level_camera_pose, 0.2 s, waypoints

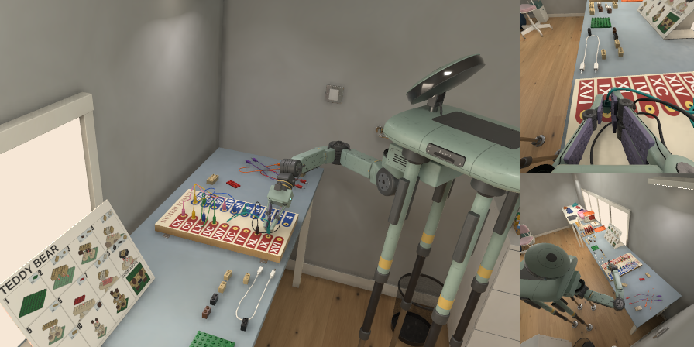R 100 889 1284, -30 61 -73, -92 0 38, 11. Base. Camera 1749, 3 47 88, 100 -7 0
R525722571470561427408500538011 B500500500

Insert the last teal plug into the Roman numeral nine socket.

R525724571470562427408500538000
